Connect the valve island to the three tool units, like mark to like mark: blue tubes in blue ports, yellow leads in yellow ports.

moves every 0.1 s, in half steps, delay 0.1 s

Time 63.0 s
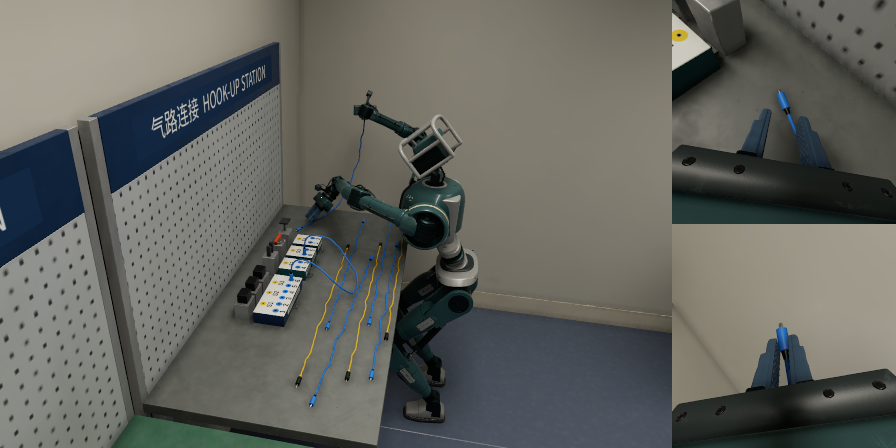C526 R539657911502517599600500498012e604681869 L473758793434571475464500593032e528707735

hold
hold
L481514491
L460528483500498500500
L452540480
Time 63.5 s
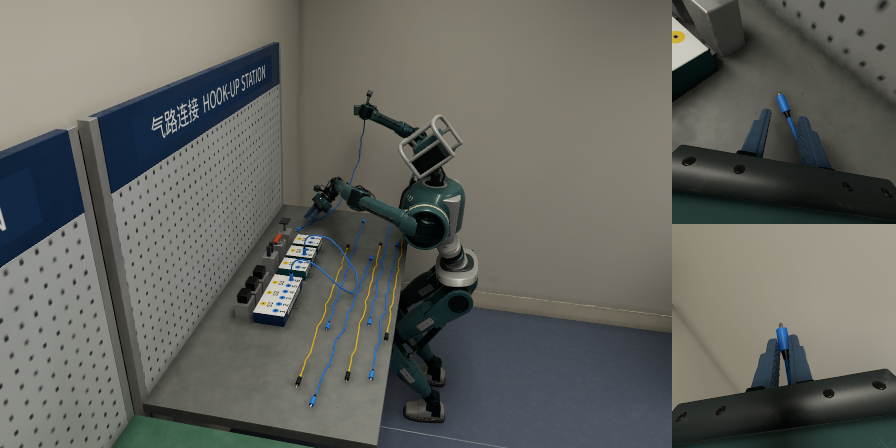C526 R539657911502517599600500498012e604681870 L470759791434571474464500593032e528707735

L460542483500498500500
Re502500500 L473540490e501542504
L486532496e501536504
L496518497e500522502
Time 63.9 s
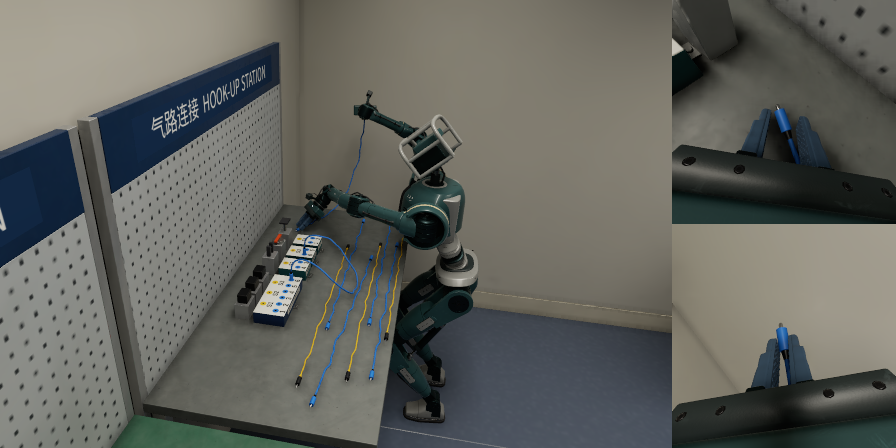C526 R539657911502517599600500498012e604681870 L463768788435571473462500593032e528715735

Re498502500 Le498508498
hold
hold
hold
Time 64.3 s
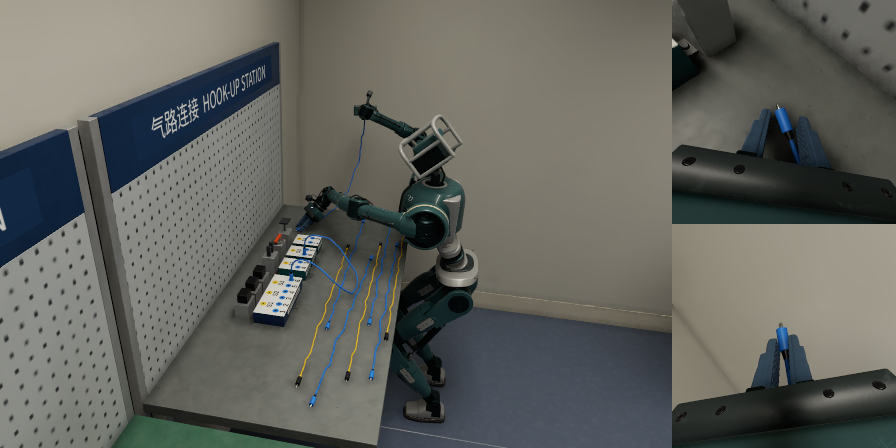C526 R539657911502517599600500498012e604682870 L463769788434571473462500593032e528718735

hold
L500504500498500500468
hold
hold
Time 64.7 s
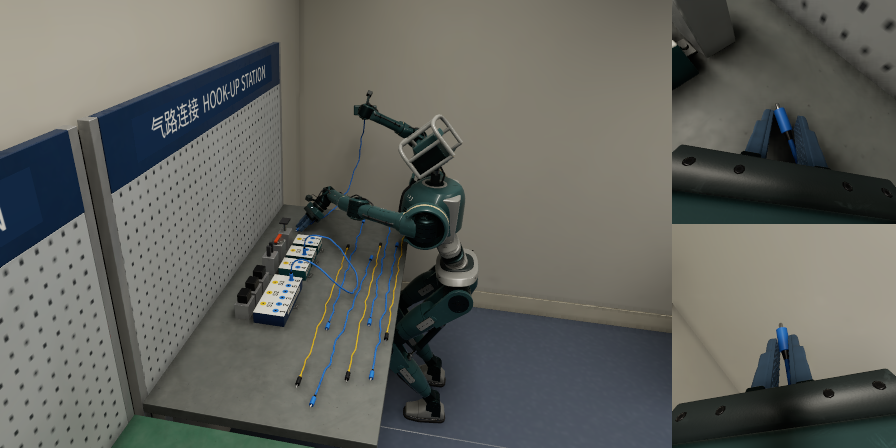C526 R539657911502517599600500498012e604681870 L462769789434570473463500593023e528718735

hold
hold
hold
hold
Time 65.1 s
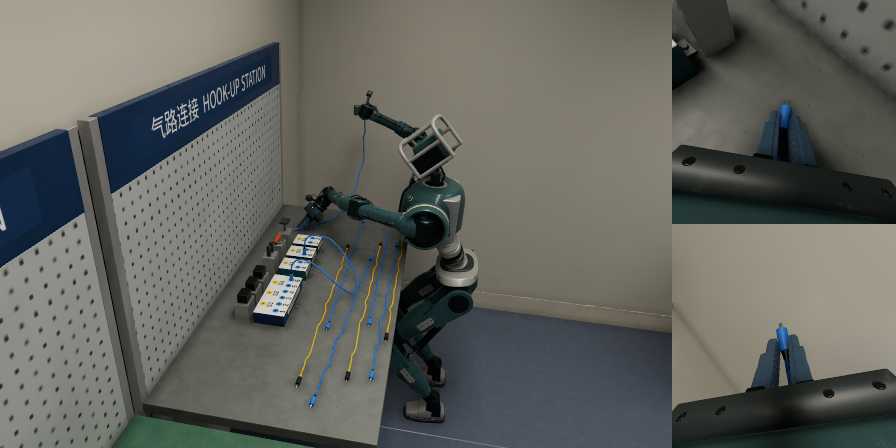C526 R539657911502517599600500498012e604681870 L462769789434570473462500593012e528718735

hold
hold
hold
hold
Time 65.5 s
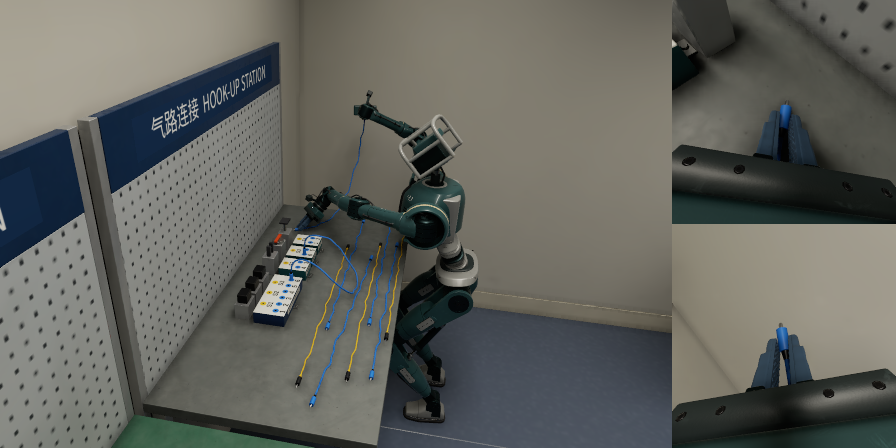C526 R539657911502517599600500498012e604681870 L462769789434570473463500593012e528718735

hold
hold
hold
R493510491496500499500 L498474486500498498500
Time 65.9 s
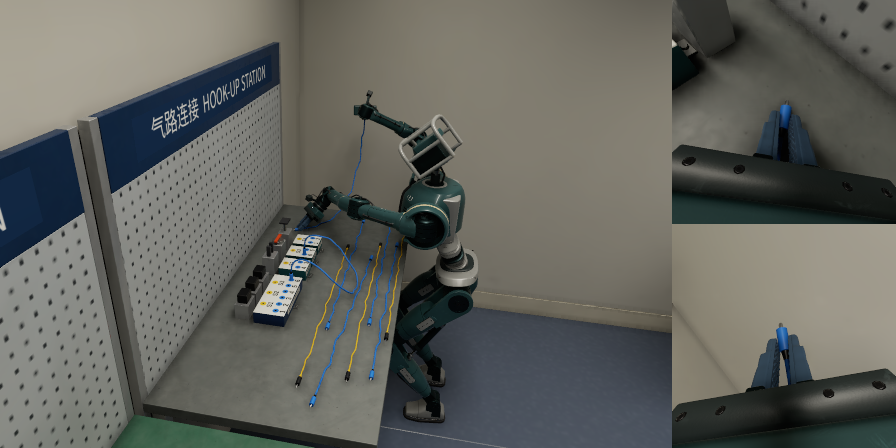C526 R539657911502517599600500498012e604681870 L462769789434570473463500593012e528718735

R484524482490500501500 L498444471502494498500
R477534473488500500500 L503420458503492496500
R474542468484500500500 L513416447503490496500
R472548466482500500500 L522416438503486496500e473434432
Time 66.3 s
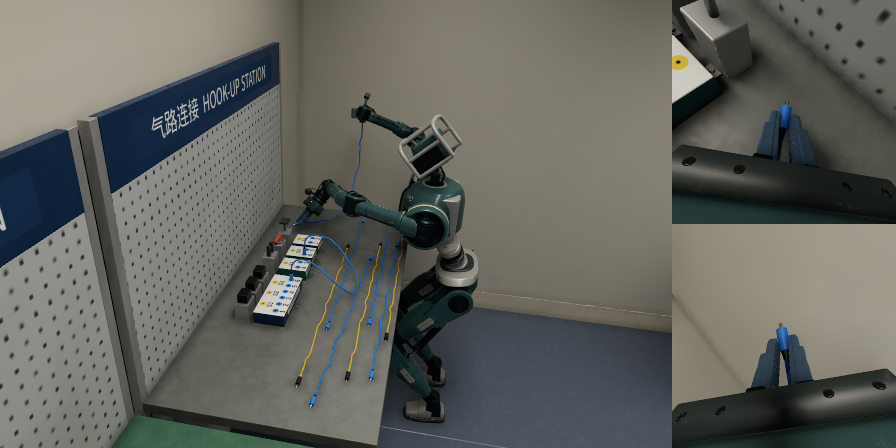C526 R536663906502524597600500498012e601681869 L463757782436572472459499591012e523711729

R470548464482500500500e479490491 L529422429504484497500
R473548462482500502500e483484488 L538432424503484494500
R473548462482500502500e486480486 L545438421503482494500
R475548460480498501500e488480486 L549442420505482495500e495440429
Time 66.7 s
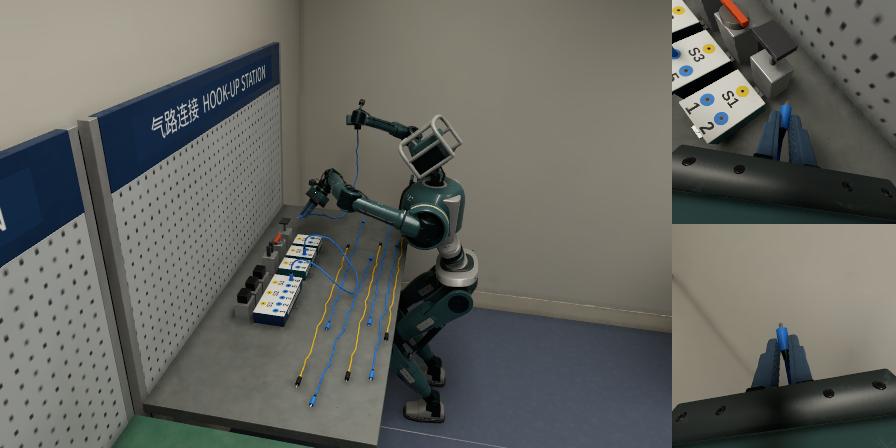C526 R529675898501538592600500499012e596678866 L471739765442575467448498585012e517696709

R477548459480498501500e488482486 L551446418505480495500e509418429
R481546457480500499500e485486488 L553448418505480495500e521410432
R482548455480500499500e485490490 L553448418505480493500e531410433
R484548454478500501500e485494492 L550450414505480493500e541414433
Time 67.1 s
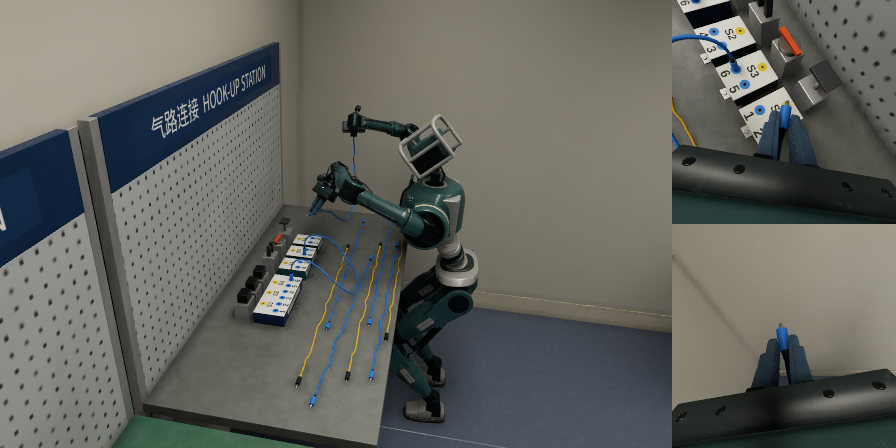C526 R524685888501552586600499499012e593675864 L482728747450578463437496578012e521678694

R486548452478498501500e487496494 L544454409505480493500e548420430
R488546452478498501500e489498494 L536460406505478493500e540446425
R490544450478500501500e488500496 L527464401505478495500e539462420
R493544449478500499500e488504498 L517474397505480495500e539472416
